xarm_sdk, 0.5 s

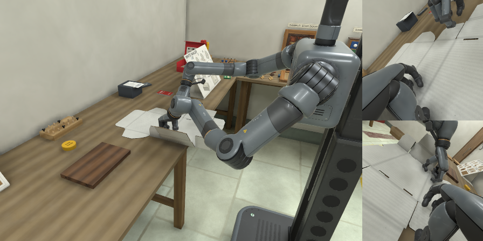R 621 -195 804, 1 7 -100, 2 100 7, 30, tips 17 15 108, 27 78 109, 6 44 75, -13 40 67. L 604 34 781, -2 1 -100, -88 48 3, 26, tips 17 -17 107, 27 -74 107, 6 -44 75, -13 -40 67. Base. Camera 182 955 1395, 32 -82 -47, -93 -38 2
right.set_servo_cartesian([621.5, -195.3, 803.6, 175.9, 0.3, 178.9])
right.set_gripper_position(263)
right.move_thumb(17.2, 14.7, 107.9)
right.move_index(26.8, 77.7, 108.7)
right.move_middle(5.6, 43.9, 74.7)
right.move_ring(-13.1, 40.3, 66.7)
left.set_servo_cartesian([603.6, 34.5, 780.7, 178.6, 0.0, -118.7])
left.set_gripper_position(229)
left.move_thumb(17.2, -16.7, 107.1)
left.move_index(26.5, -74.4, 107.1)
left.move_middle(5.6, -43.8, 75.3)
left.move_ring(-13.1, -40.3, 66.8)
base.move(0.0, 0.0, 0.0)

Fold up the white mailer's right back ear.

right.set_servo_cartesian([622.1, -185.5, 779.5, 176.0, 0.0, 179.2])
right.set_gripper_position(261)
right.move_thumb(17.3, 14.4, 107.8)
right.move_index(26.9, 77.0, 109.4)
right.move_middle(5.6, 43.9, 74.5)
right.move_ring(-13.2, 40.3, 66.4)
left.set_servo_cartesian([601.9, 35.7, 770.6, 177.6, 0.0, -118.7])
left.set_gripper_position(246)
left.move_thumb(17.2, -16.3, 107.2)
left.move_index(26.5, -77.8, 110.6)
left.move_middle(5.6, -43.9, 75.4)
left.move_ring(-13.1, -40.3, 66.9)
